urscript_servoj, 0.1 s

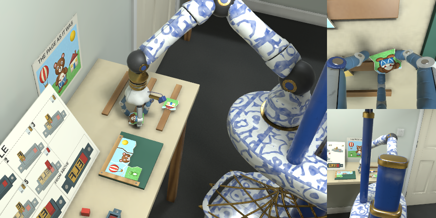R joints -1 57 51 93 -51 56 -10, 478 290 17, 0 1 -100, 18 98 1, 58, tips 0 -36 147, 33 19 146, -32 18 147. Torso joints 503. Camera -217 1093 1164, 41 -56 -72, -78 -63 5
servoj([-0.0210, 0.9864, 0.8848, 1.6212, -0.8853, 0.9762, -0.1760])
rq_move(151)
set_thumb([0.000, -0.036, 0.147])
set_index([0.033, 0.019, 0.146])
set_middle([-0.032, 0.018, 0.147])
set_torso([0.503])

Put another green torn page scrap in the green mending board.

servoj([-0.0176, 0.9772, 0.8915, 1.6201, -0.8767, 0.9855, -0.1810])
rq_move(178)
set_thumb([0.000, -0.034, 0.146])
set_index([0.030, 0.017, 0.146])
set_middle([-0.029, 0.016, 0.147])
